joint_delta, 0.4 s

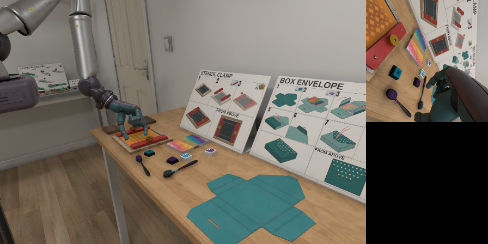R joints -16 60 -14 129 40 -46 -30, 416 -115 108, -7 -57 -82, 99 -14 1, 35, tips 15 13 125, 15 82 126, 6 44 75, -10 40 66, -21 39 60. Torso joints 833. Base. Camera 119 -914 419, 50 80 -32, 83 -55 -8

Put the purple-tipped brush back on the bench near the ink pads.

R467361453553529573423505t500497500i500503500m500499499r500500500l500500500 B500500500
